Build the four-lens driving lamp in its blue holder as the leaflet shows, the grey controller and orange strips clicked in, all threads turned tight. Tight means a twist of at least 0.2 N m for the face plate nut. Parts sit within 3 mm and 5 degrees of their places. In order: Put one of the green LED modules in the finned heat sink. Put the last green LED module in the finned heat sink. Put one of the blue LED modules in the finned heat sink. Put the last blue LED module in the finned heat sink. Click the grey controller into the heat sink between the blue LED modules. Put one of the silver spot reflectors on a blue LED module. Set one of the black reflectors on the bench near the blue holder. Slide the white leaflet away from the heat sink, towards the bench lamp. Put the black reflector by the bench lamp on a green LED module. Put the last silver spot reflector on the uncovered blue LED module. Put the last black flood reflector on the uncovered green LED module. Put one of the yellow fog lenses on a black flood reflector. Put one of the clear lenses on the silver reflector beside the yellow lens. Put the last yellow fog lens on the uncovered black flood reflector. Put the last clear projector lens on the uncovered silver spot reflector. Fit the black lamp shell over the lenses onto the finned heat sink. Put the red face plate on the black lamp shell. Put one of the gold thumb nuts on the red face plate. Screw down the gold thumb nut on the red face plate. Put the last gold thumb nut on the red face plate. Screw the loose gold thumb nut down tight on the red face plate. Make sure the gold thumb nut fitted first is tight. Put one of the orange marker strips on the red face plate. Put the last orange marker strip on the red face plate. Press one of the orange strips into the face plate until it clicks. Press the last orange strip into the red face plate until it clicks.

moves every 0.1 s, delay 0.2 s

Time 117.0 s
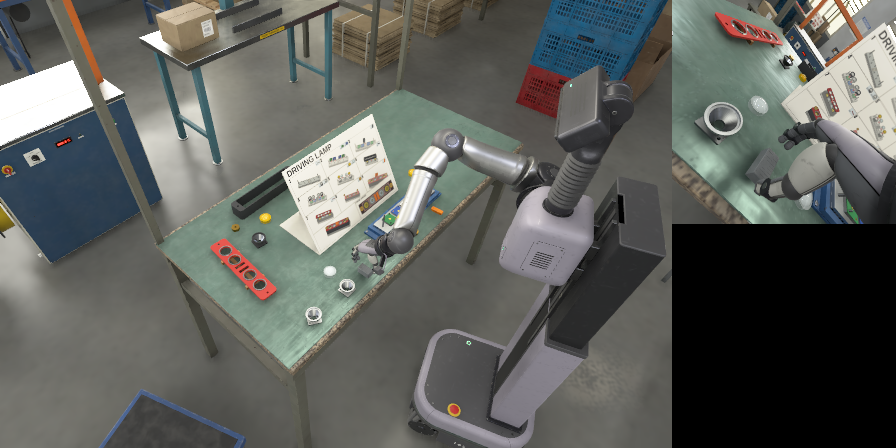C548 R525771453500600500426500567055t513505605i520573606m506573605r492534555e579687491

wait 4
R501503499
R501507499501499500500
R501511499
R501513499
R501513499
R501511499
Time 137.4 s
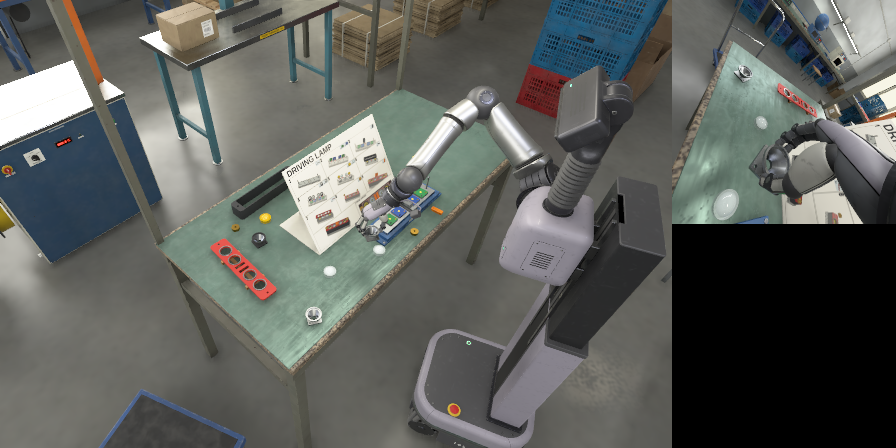C548 R531749469500600499402500483038t513513604i521563605m505565605r491536547e604669517

R519499530501520500500
R519499530501520500500
R519500530500520499500
R519500530500519500500
R519500530500520499500
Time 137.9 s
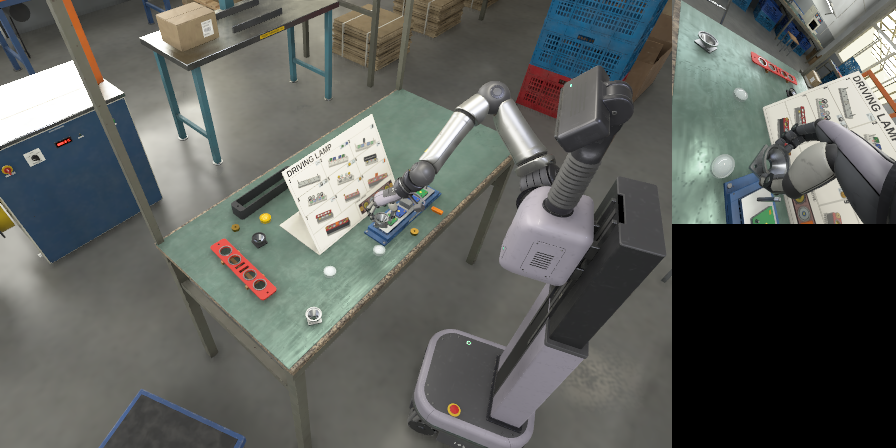C548 R539749483500600500401500513038t513513604i521563605m505565605r491536547e614670523

R519499530501520500500
R519499530501520499500
R519499530501519500500
R519500530500519499500
R519501530500520500500
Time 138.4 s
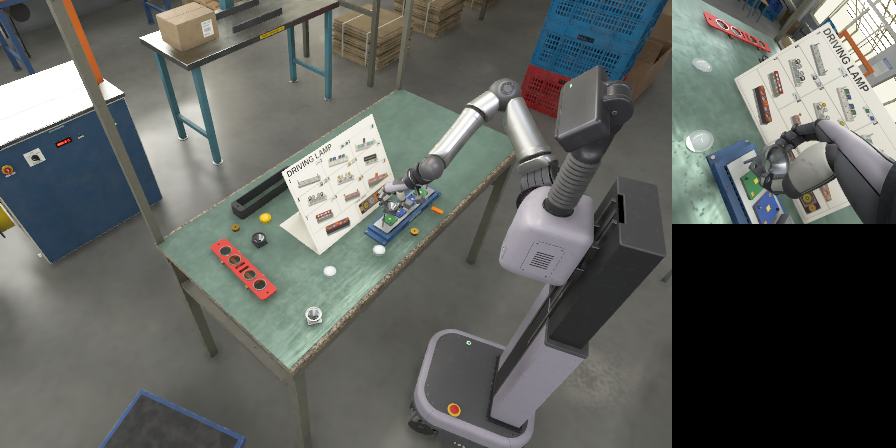C548 R547749497500600500409500541038t513513604i521563605m505565605r491536547e623670528

R517508528501519499500e513510509
R516517525501517499500e507512508
R511527517501511499500e497514506
R506533509501506499500e488513503
R502529502
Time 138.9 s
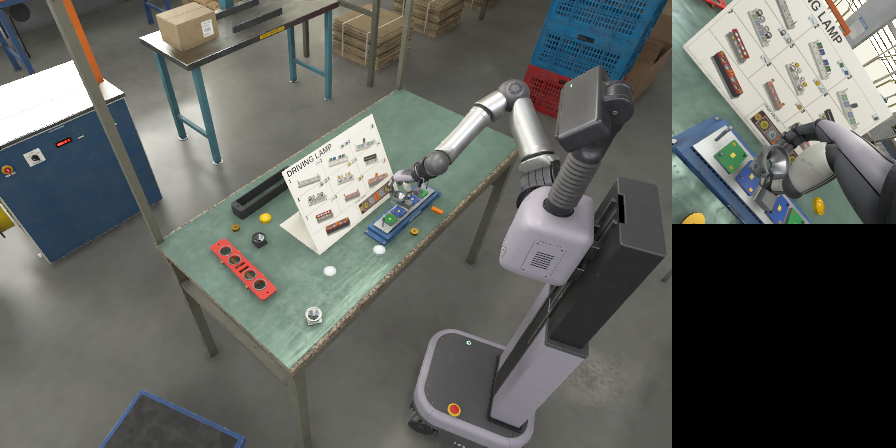C548 R555752510500600500424500565038t513513604i521563605m505565605r491536547e630674532

R500522499501501499500
R500511499
R500505499501500500500
hold
hold
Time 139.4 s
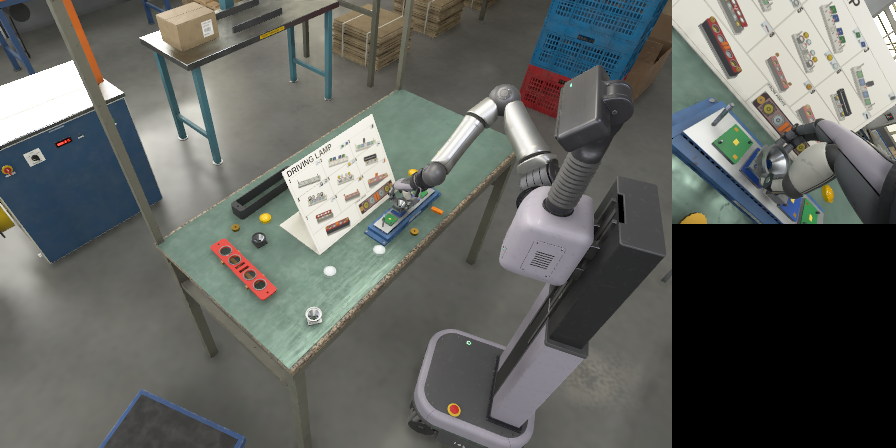C548 R557763512502600501428501570038t513513604i521563605m505565605r491536547e625678532

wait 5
R500500498501499500500
R500501498i497487498m500484495
R500503497502498500500
R500504498
R500504498
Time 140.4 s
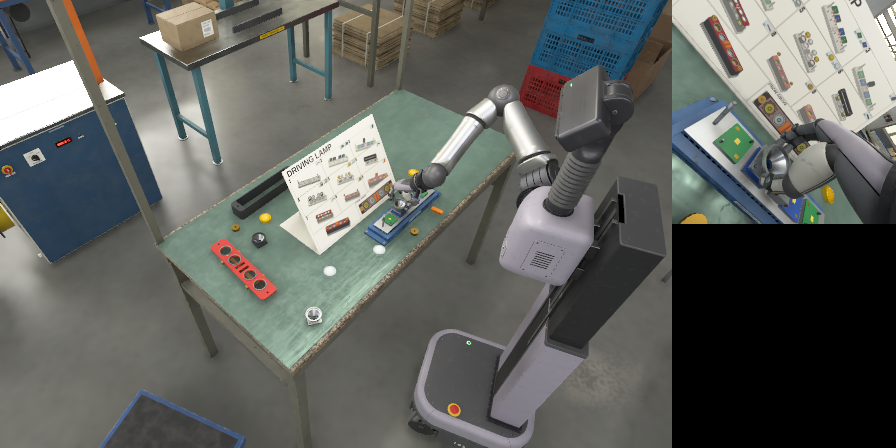C548 R557764512501600502428500569038t513513604i521563605m505565605r491536547e624678532

R500503499
hold
hold
hold
R500501499
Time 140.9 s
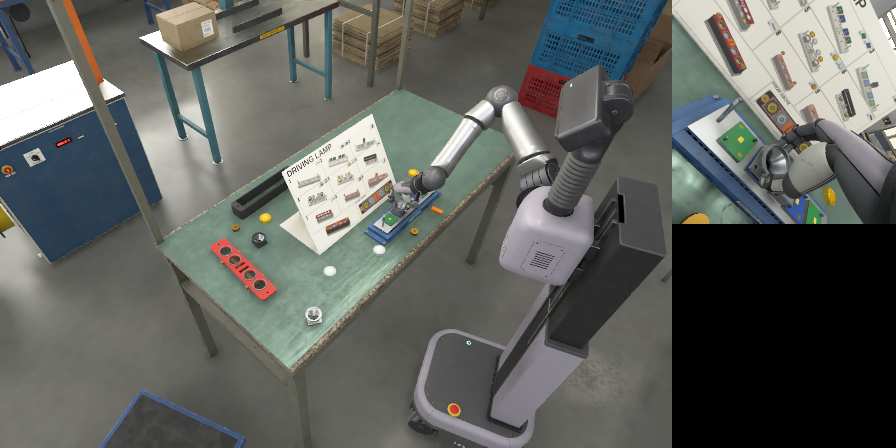C548 R557765512501600503427499568038t513513604i519564606m505565605r491536547e623678532

R500503499
R500503499
hold
hold
hold
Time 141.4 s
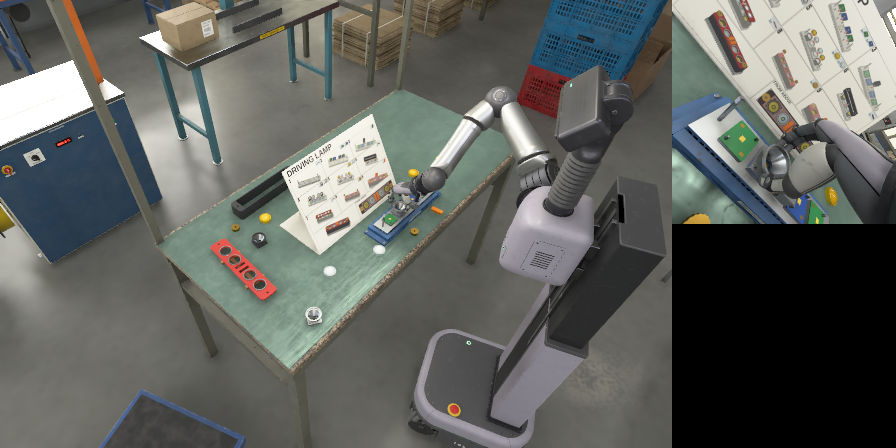C548 R557766512501600503427499568038t513513604i519564606m505565605r491536547e623679532

hold
hold
R500500499
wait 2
Rt501514498i499493499m500492498
Rt500499500i500499500m500499500
Rt500499500i500502500m500501500
R500500498t500498500i500503500m500503500
Rt500497500i500504500m500504500
Rt500493500i500507500m500508500r500499502
Rt500494500i500507500r500499504
Rt500497500m500503500r501499504
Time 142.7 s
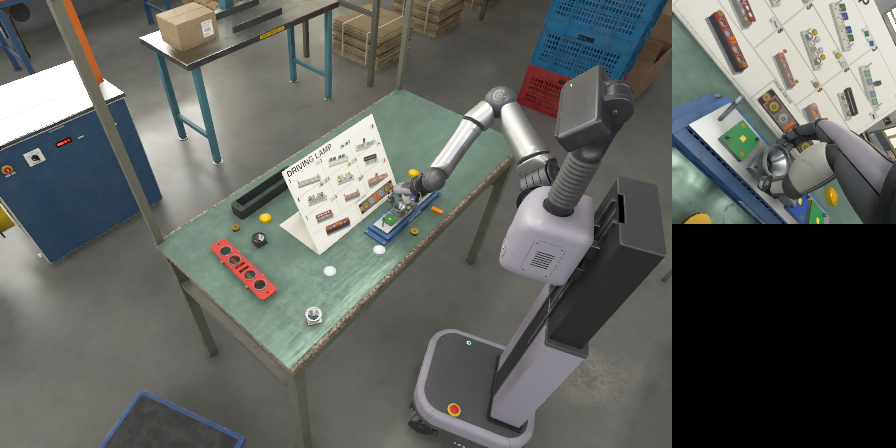C548 R557766512501600503427499568045t512510605i519567606m505568605r491536547e622679532

Ri500502500r501499505
Rr500499504
Rr500499503
Rr500500502
hold
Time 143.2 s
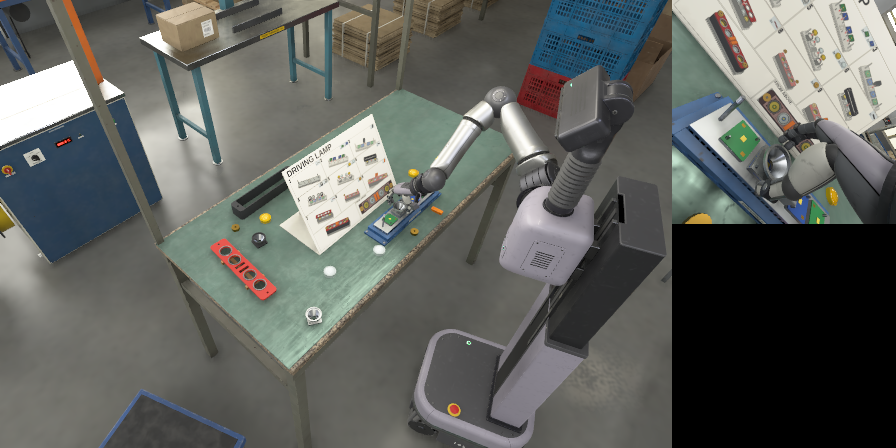C548 R557767512501600503427499568056t512505605i519574606m505573605r492534553e622679532

hold
R500493499
R500484500499500500500
R500468500
R499454501498500501500
R496443506498499501500
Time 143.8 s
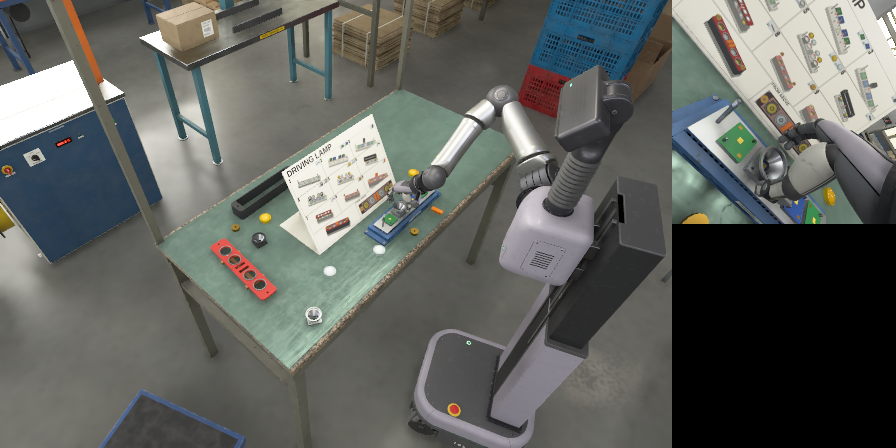C548 R556763512501600502427499568056t512505605i519574606m505573605r492534555e623678532

R491438512498497501500t500499500i500502500m500502500e533487500
R486438520499496501500e527490499
R482440525500495500500e520492498
R479441529500494500500e512492497
R478442529500494500500e506492496
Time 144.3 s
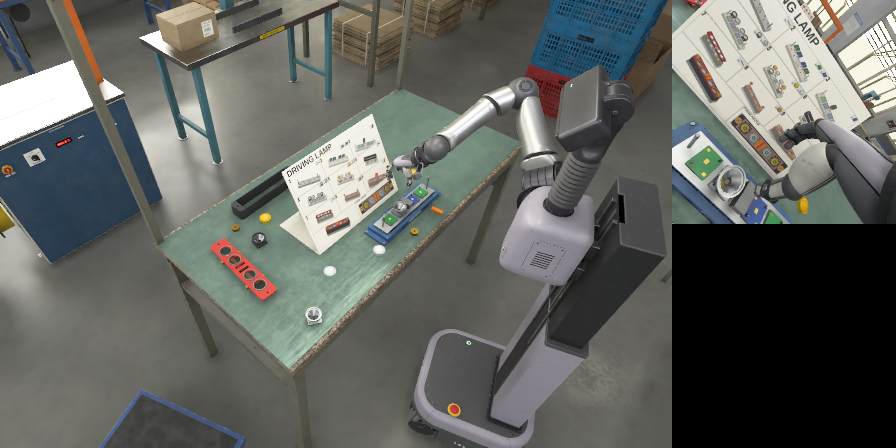C548 R553739517500600500425500566058t512504605i519575606m505575605r492534555e636672532

R478442530500494500500e501491495
R479443529501494500500e495491494
R480445528501494500500
R482449525501495500500
R486460519500496500500
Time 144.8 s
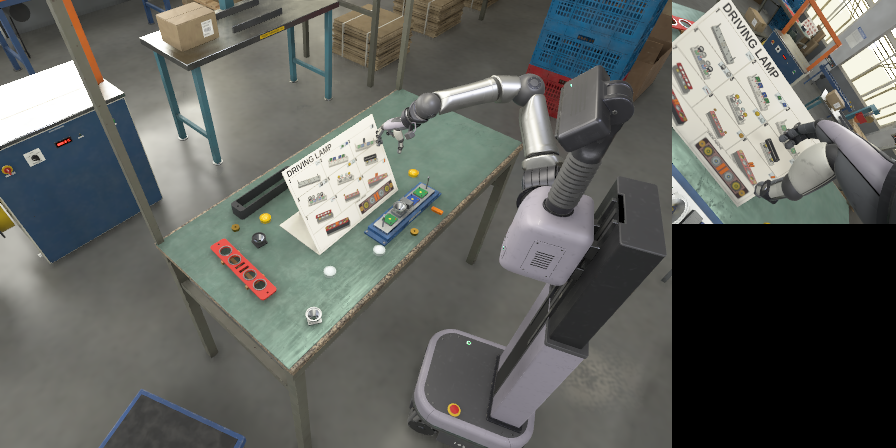C548 R544714530500600500419500559058t512504605i519575606m505575605r492534555e638668530

R490473513
R495486506
hold
hold
R500499499
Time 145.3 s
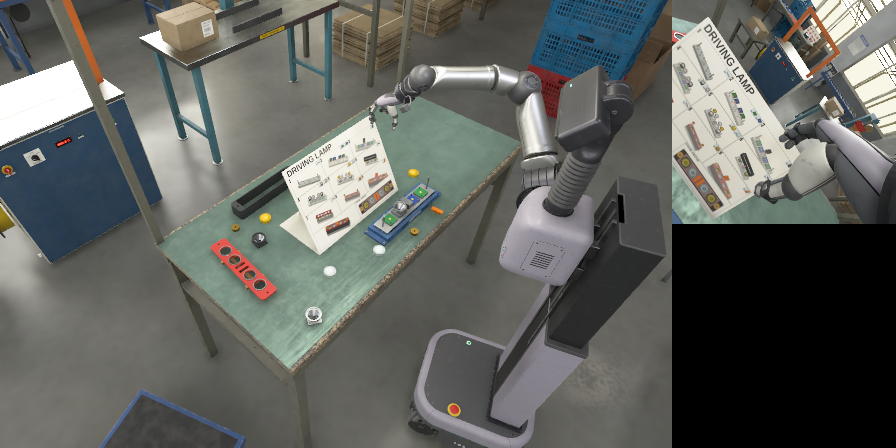C548 R539701537500600499417501555058t512504605i519575606m505575605r492534555e634665527

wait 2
B502495503
B505486508
R500500501500499500500 B509475515
B513465521
B517456526
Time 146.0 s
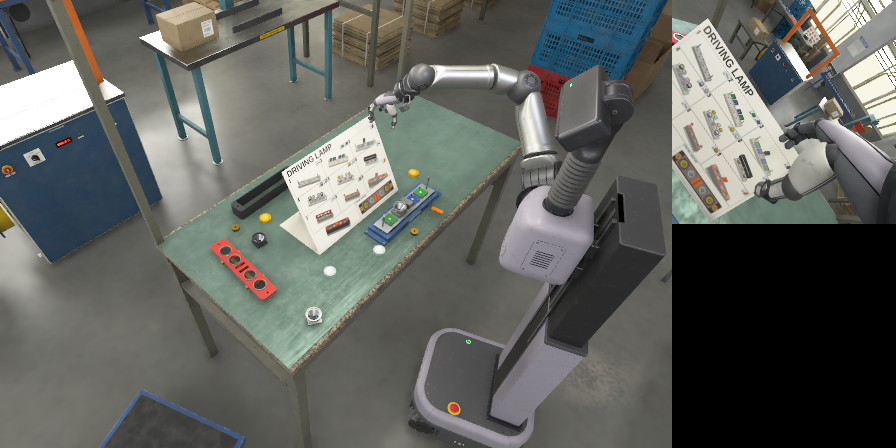C548 R538700538500600500416500554058t512504605i519575606m505575605r492534555e633665530

B519449530
B522443534
B524438537
B525436539
B525435540
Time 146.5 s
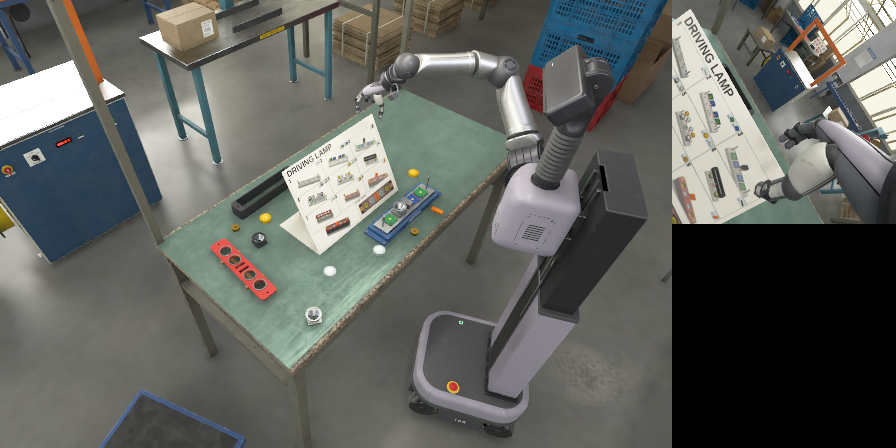C548 R528701553500600500411500545058t512504605i519575606m505575605r492534555e623665553

B525436539
R500499497 B524438538
B522442535
B520448531
B517455527
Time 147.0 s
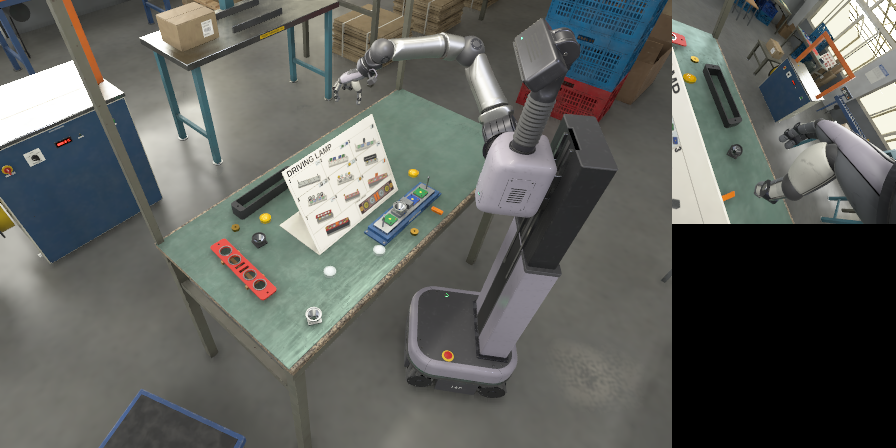C548 R511701571500600500405500532058t512504605i519575606m505575605r492534555e605665585

B514464522
B510473517
B506483510
hold
hold
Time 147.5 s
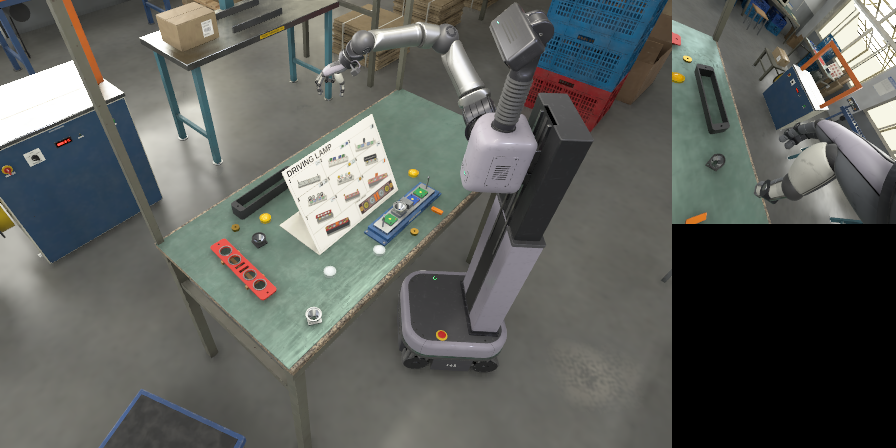C548 R498701582500600500403500523058t512504605i519575606m505575605r492534555e591664604

hold
hold
hold
hold
hold
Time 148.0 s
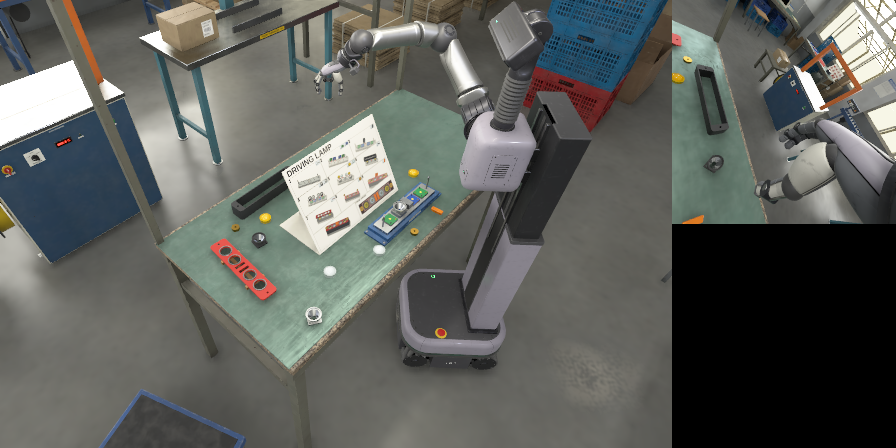C548 R497701582500600500403500522058t512504605i519575606m505575605r492534555e590665605

hold
hold
hold
hold
R499505499500498500500
R498512498500496500500
